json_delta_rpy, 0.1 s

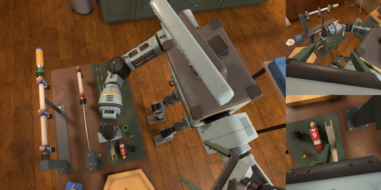R 491 111 59, 7 26 -96, 100 -7 6, 19. L 252 293 556, 37 -65 -66, -83 -55 8, 110. Base. Camera 445 239 1075, -19 -32 -93, -95 31 9

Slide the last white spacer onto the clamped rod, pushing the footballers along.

{"right": {"position": {"x": -1.4, "y": -22.7, "z": 4.0}, "rotation": {"roll": -0.1, "pitch": -0.2, "yaw": 0.0}, "grip": 0.00}}
